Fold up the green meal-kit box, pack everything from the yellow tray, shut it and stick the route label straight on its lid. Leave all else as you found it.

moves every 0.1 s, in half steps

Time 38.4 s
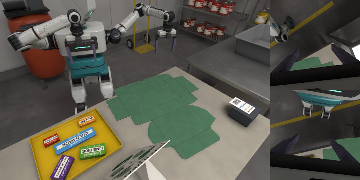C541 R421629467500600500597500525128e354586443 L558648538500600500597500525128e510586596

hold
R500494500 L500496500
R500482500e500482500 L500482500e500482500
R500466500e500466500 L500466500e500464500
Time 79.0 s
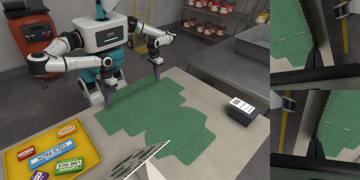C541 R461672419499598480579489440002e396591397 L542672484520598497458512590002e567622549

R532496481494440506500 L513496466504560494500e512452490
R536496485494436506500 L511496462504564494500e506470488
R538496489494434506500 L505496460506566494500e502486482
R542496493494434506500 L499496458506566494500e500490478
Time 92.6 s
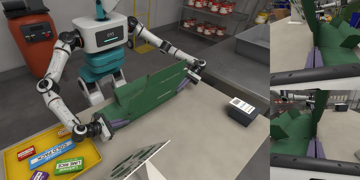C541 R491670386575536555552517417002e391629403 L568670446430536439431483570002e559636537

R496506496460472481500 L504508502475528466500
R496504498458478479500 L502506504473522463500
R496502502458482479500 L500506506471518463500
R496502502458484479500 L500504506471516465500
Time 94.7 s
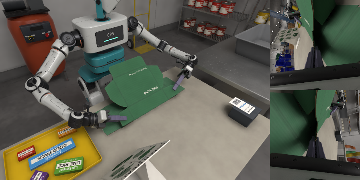C541 R488672391580545540556421477002e375630408 L564671450443543430490581558002e556644556

L502510502
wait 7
R502500496496502498500 L502510502504498496500
R504498492512504508500 L506508498516496508500
R506498488532508519500 L510506494530494525500
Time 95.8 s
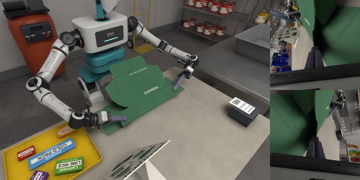C541 R488671390578546543560426470002e376630407 L565671450440544433484575564002e557643554

R506498486542510523500 L510502492535492533500
R504498486542510525500 L510502492537492535500
R504498488542510527500 L510504494537490535500
R504500488542512527500 L508504494537488535500
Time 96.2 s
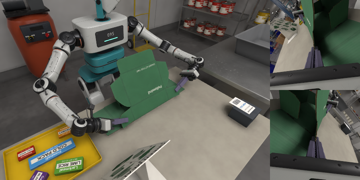C541 R490671388573544553569453445002e387629404 L566670448433543440461549578002e559638543

R504502490542516527500 L508506496537486535500
R502502490542518527500 L508506498537484535500
R502502492540518527500 L506506498537482533500
R502502492537518529500 L506506498537482533500
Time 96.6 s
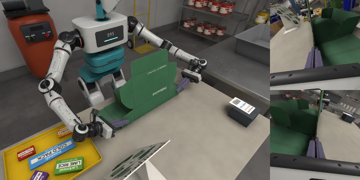C541 R491671386571540557566487426002e393629403 L568671447429541443443514581002e559634535

R502502492535518529500 L506506498537482531500
R500504494532516527515 L504504498536484527515
R500502496520510518508 L504504500524490516508
hold
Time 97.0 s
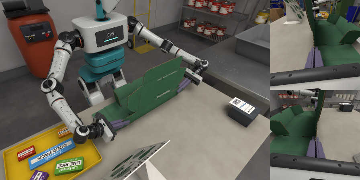C541 R491671385571540558559512420002e397628403 L568671446427540444436488576002e559632530

hold
hold
hold
hold
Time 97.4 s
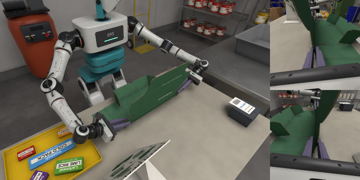C541 R491671385570541558559512420017e397628402 L569671446428541444435488575010e560632530

hold
hold
hold
R500502500498500502500 L498500500502500498500
